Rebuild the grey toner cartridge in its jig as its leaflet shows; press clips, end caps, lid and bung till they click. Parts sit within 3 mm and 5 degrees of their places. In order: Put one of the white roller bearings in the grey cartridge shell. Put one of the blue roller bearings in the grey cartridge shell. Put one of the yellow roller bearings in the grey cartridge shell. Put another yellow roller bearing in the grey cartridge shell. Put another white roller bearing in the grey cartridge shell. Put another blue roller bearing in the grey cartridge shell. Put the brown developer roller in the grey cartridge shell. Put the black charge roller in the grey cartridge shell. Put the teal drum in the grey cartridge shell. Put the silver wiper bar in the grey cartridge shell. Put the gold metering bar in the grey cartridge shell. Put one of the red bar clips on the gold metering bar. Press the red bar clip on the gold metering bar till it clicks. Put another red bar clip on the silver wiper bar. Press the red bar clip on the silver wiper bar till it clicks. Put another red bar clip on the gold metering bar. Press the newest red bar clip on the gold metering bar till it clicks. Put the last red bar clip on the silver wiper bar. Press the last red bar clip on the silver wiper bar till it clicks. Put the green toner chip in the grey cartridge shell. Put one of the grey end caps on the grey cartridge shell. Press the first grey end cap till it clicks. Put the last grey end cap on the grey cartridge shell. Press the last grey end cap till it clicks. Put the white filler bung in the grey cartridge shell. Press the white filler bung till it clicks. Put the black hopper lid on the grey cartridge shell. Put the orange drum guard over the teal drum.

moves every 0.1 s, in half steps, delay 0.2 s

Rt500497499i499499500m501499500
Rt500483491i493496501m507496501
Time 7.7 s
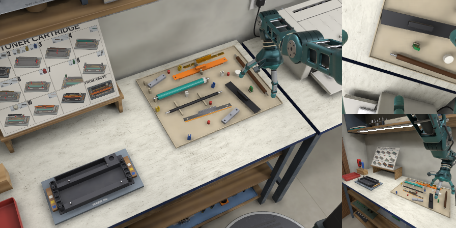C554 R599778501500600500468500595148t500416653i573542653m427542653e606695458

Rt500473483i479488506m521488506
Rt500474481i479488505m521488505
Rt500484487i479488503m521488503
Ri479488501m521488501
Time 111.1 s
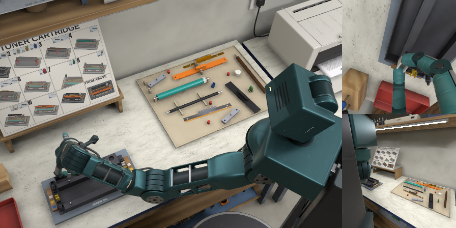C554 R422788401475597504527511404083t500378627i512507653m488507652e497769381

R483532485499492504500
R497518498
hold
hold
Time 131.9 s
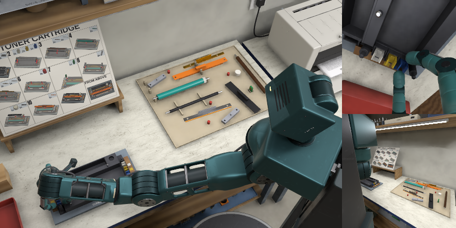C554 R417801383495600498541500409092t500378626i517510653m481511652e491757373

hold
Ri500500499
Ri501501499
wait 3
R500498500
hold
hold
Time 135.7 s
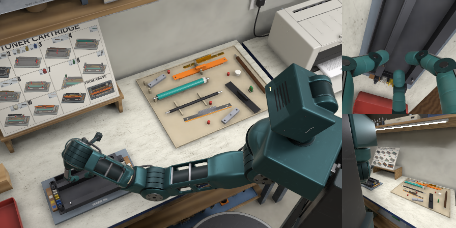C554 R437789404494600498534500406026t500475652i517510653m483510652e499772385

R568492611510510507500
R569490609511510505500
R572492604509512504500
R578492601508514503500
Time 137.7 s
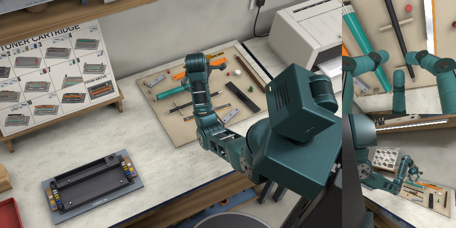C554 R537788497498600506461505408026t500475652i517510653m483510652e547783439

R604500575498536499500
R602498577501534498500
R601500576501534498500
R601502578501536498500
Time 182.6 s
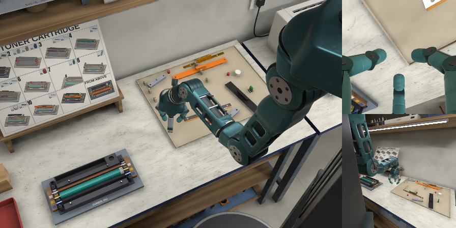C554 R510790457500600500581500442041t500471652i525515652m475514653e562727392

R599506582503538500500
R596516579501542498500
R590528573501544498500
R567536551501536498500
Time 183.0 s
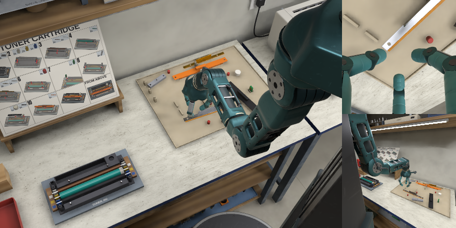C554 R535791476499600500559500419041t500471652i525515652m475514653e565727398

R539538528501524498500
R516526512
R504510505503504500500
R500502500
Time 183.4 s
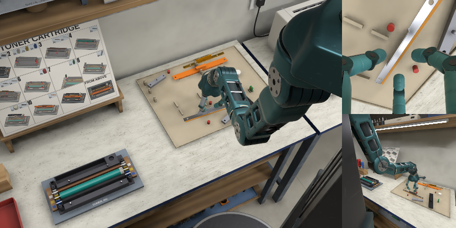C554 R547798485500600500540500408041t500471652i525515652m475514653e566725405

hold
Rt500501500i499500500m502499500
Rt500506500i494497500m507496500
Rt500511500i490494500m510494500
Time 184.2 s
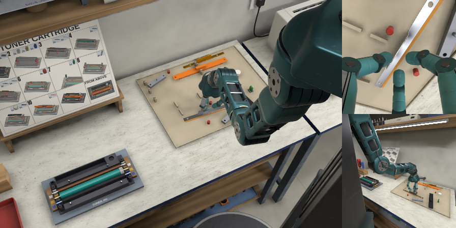C554 R547799485500600501538501408022t500481652i517510652m483510653e566725406

Rt500501500i498499500m501499500
Rt500507497i490494495m509495495
Rt500496502i505503503m494504503
Rt500497502m495503503
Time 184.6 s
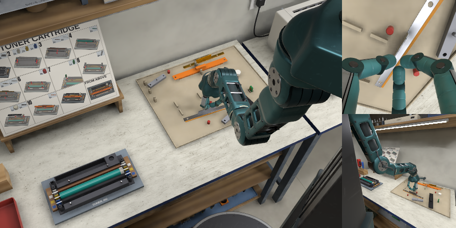C554 R547799485500600501538501408008t500485651i510506650m490506650e566725406

hold
hold
hold
hold
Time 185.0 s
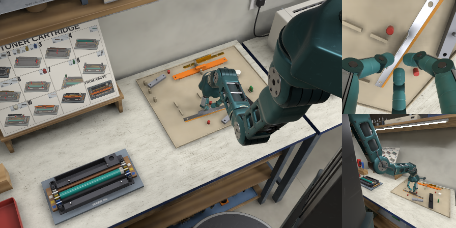C554 R547799485500600501538501408017t500483652i514508652m486508652e566725406

R497508500498498499500
R494520501
R496528502
R500530500
R500524500
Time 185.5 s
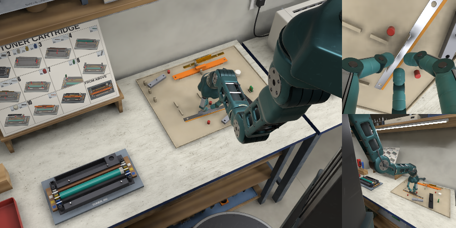C554 R547802485500600500539500408017t500483652i514508652m486508652e566724407

R500518500
R500510500
hold
hold
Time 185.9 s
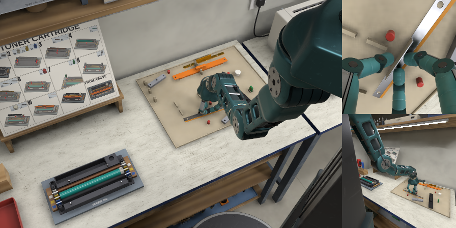C554 R547807485500600500539500408017t500483652i514508652m486508652e565723409

Rt500502500i499499500m501499500
Rt500505500i496498500m504498500
Rt500505500
Rt500505500i496498500m504497500
Rt500505500i496498500m504497500
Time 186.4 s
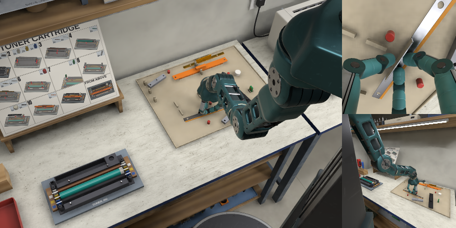C554 R547807485500600500539500408012t500486652i513507652m488507653e565723409

Rt500505500i496498500m504497500
Rt500500499i496497500m501500500
Rt500499499i495497499
Rt500504498i497499498m503498498
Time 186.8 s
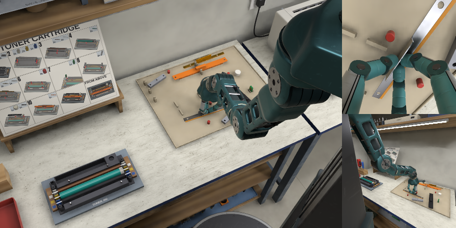C554 R547807485500600500539500408004t500490653i509505653m491505653e565723409

Rt500509497i495497496m508496496
Rt500512496i492495495m511494494
Rt500511495i490494494m511493494
Ri490494494
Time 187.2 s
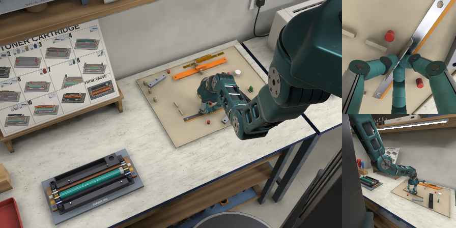C554 R547807485500600500539500408002t500490653i507504652m492504652e565723409

R500498500
R500488500i491494494
R498474499
R494448495500492500500
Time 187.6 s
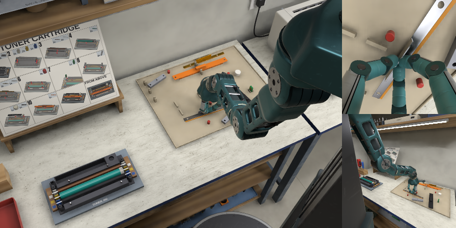C554 R547807485500600500539500408001t500490653i507504652m493504652e565723409

R486422492500482500500
R467406481500468500500
R449404465498454499500
R431412452498444499500
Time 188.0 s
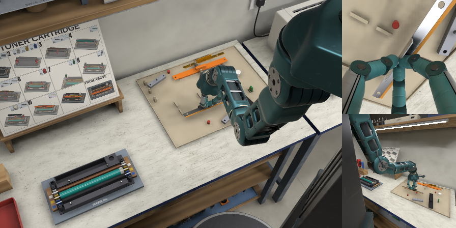C554 R545794484500600501547500412000t500490653i507504652m493504652e566725405

R421424442498442499500
R414438435497442500500
R411450428497440500500
R410462423497440500500
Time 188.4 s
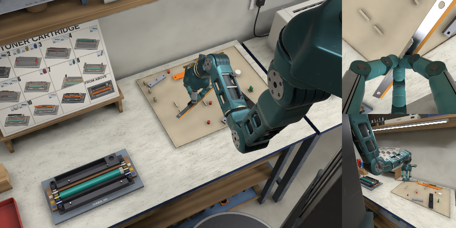C554 R530776474501600501578500437000t500490653i507504652m493504652e564726401

R413470419497440500500
R417476420497440500500
R420480420497440500500
R424486420497440500500
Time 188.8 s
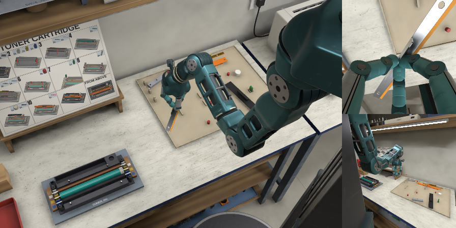C554 R511768458501600501597499476000t500490653i507504652m493504652e560726398

R428490418497440500500
R434492420499440502500
R438494423499440502500
R442496423497440500500
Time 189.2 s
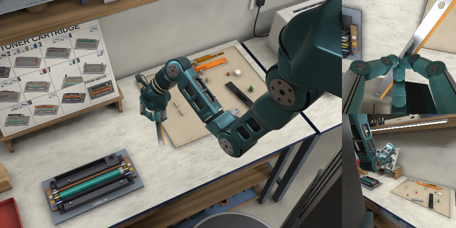C554 R496765443501600501599499515000t500490653i507504652m493504652e555725398

R445498426497442500500
R450500426497442500500
R452500430498440499500
R453500432498440499500
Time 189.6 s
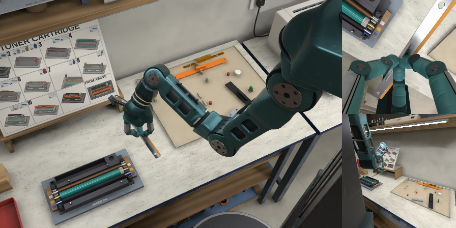C554 R483764427501600501583499556000t500490653i507504652m493504652e548724398

R455500436499442502500
R457500437499442502500
R456498441498442499500
R457498444498442499500
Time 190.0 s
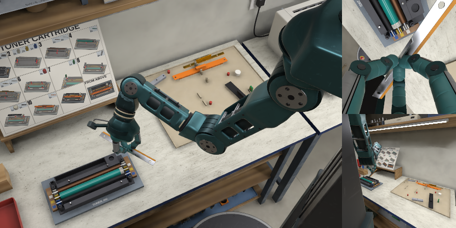C554 R472765411501600501546499589000t500490653i507504652m493504652e538721397

R453500446499442502500
R449500448499442502500
R445500450499442502500
R447500454500442500500
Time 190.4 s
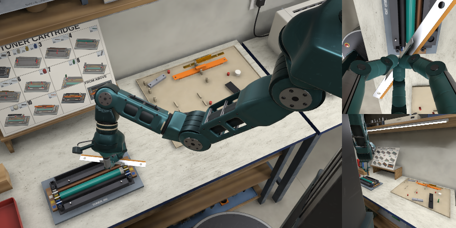C554 R462765399500600501505499600000t500490653i507504652m493504652e526715396

R451502459498446499500
R463510469498456499500
R475518480500470500500
R490514490500484500500
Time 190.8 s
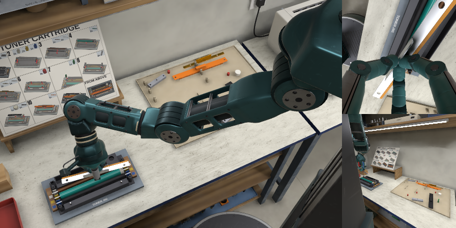C554 R450765390500600501464500593000t500490653i507504652m493504652e510702393

hold
hold
hold
hold
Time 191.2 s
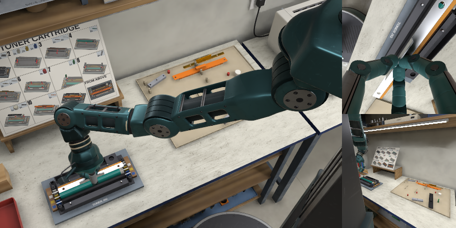C554 R448768388501600501454500589000t500490653i507504652m493504652e503694392

R499502502
R500512500e497506500
R500526500e498524499
R500540500e498536499
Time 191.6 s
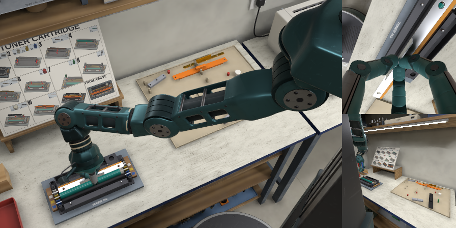C554 R448768388500600501455500589000t500490653i507504652m493504652e503694392

R500550500e494536501
R500548500e494534501
R500540500e497536500
R500536500e500538500
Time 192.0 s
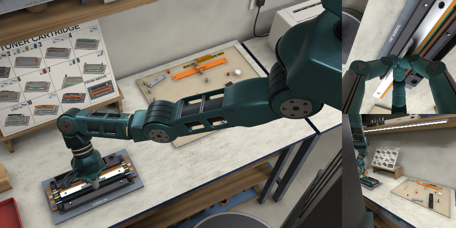C554 R448777388501600501455500589000t500490653i507504652m493504652e502700392

R500536500e500538500
R500538500e500540500
R500540500e500540500
R500538500e500540500
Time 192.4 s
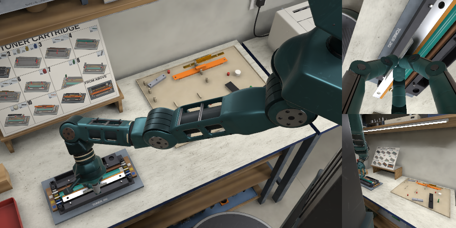C554 R448786388500600501455500589000t500490653i507504652m493504652e502708392

R500536500e500540500
R500530500e503546500
R500518500e506540499
hold
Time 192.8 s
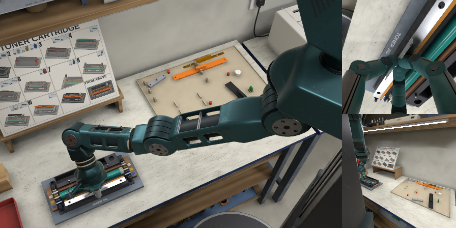C554 R448794388501600501455500589000t500490653i507504652m493504652e502716392

hold
hold
hold
R499500502
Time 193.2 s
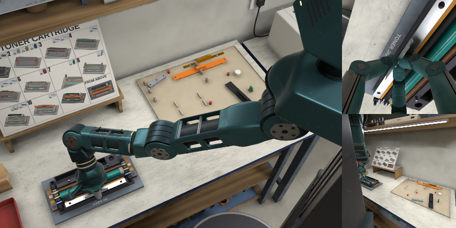C554 R448795388500600501455500589000t500490653i507504652m493504652e503721392

R496504505495500496500
R499506509495500494500
R503504507496500495500e465438514
R503504502e484468505
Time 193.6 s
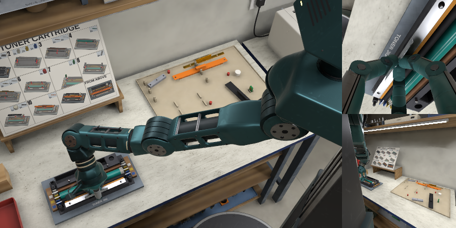C554 R448796389502600499455502589000t500490653i507504652m493504652e501718393

R502502501e496490502
hold
hold
R502504501
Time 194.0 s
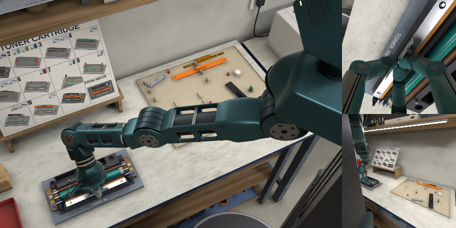C554 R448796389503600498455504589000t500490653i507504652m493504652e496710395

R502510501e502512501
R502516501e502518501
R502512501
hold
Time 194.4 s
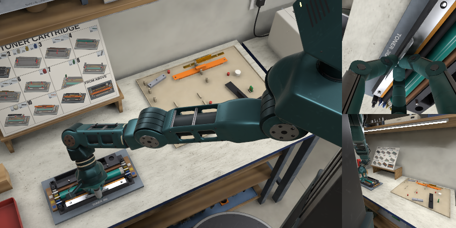C554 R448797390503600498455504589000t500490653i507504652m493504652e496711395

hold
hold
Rt500510495m509495494
Rt500504498i496498498m504498498
Rt500499500i501500500m499500500
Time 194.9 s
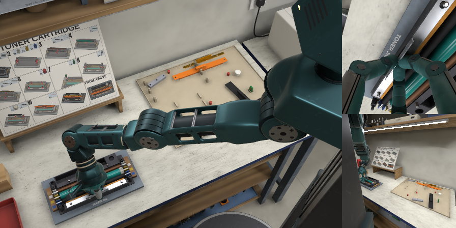C554 R448799390503600498455504589000t500490653i507504652m494504652e496712395

Rt500499500
Rt500499500i501501500m498501500
R500500500t500499500i502501500m498501500
Rt500497500i503502500m496502500
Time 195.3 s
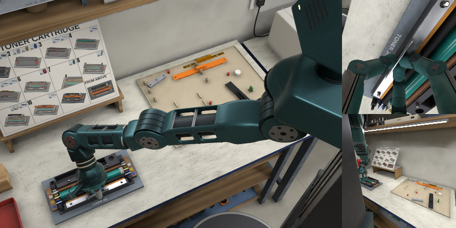C554 R448799390504600498455504589003t500488654i508505652m493504652e496712395

Rt500494499i507504500m492504500
Rt500496499m494504500
hold
Ri501501501
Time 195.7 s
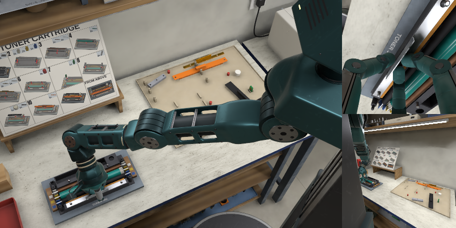C554 R448799390504600498455504589013t500483653i512507652m487507652e496712395

hold
hold
R497490500e514528498
R497476500e531552495
R497454500499506502500e538560495
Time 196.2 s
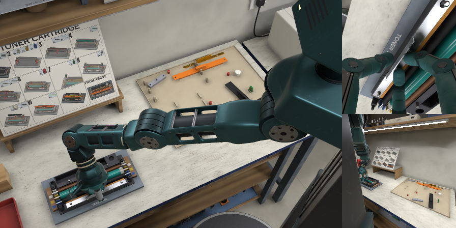C554 R448798390504600498455504589018t500483653i515509653m485509652e496712395

R493432503499512504500
R477414508498526513500
R459404515495540524500
R464398526490548527500
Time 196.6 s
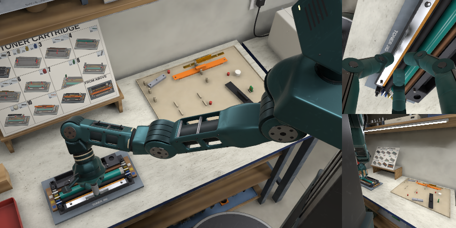C554 R446787390500600497460503592018t500483653i515509653m485509652e503723394

R480396538484552525500
R502402551479552519500
R521410562475552514500
R539422575474550508500
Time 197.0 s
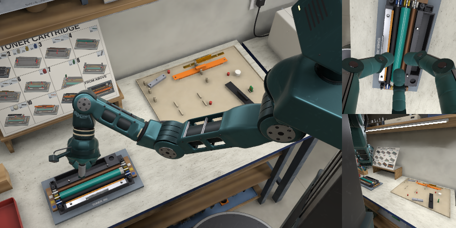C554 R440765396480598493494506600018t500483653i515509653m485509652e509730398

R553436588473548503500
R561452596478546499500
R562466602484544495500
R564480603487542493500
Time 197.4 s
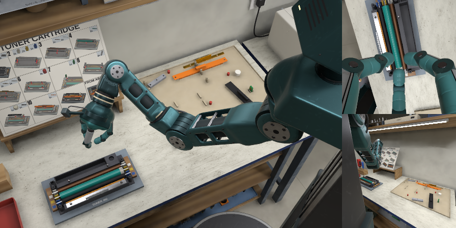C554 R449749413470594485529524593018t500483653i515509653m485509652e518734408

R564490606489540492500
R564498606493540490500
R564502606495540489500
R568504604497540488500
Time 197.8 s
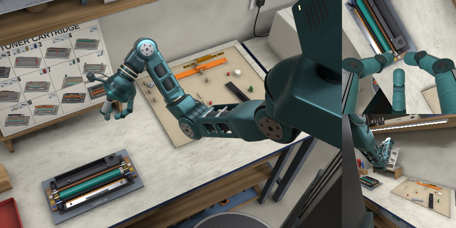C554 R463746435470594485556530577018t500483653i515509653m485509652e528736419

R569508602496540485500
R572510599496540485500
R573512597496540485500
R569508599494544488500
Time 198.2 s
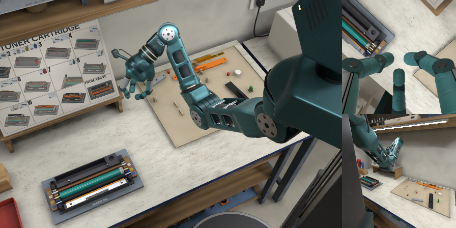C554 R479747457475596490579526555018t500483653i515509653m485509652e536735427

R560504605496550492500
R551500611498554499500
R544496613500556503500
R543494615502554504500
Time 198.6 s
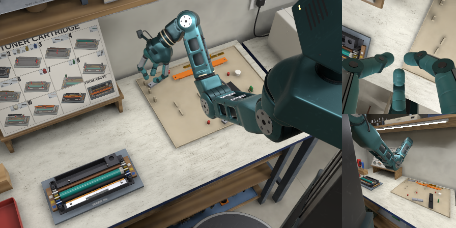C554 R493748478479598493595522524018t500483653i515509653m485509652e544732435

R545494614502554504500
R549494612504552505500
R553494610504552505500
R559494607504550505500
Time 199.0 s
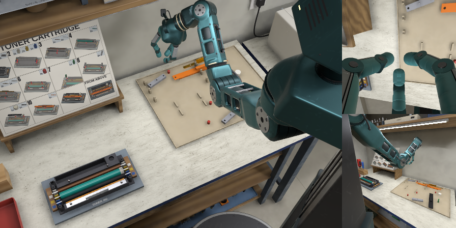C554 R502748500476597501596524490018t500483653i515509653m485509652e551728443

R562494605505550504500
R568494604505548504500
R570494600506546505500
R574494598506546505500
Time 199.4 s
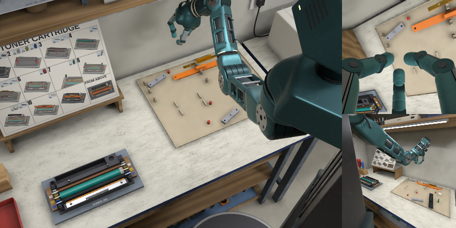C554 R518746526475596513583528452018t500483653i515509653m485509652e557722449

R577496595506546502500
R579496589506544502500
R576500582506542502500
R562506565504532501500
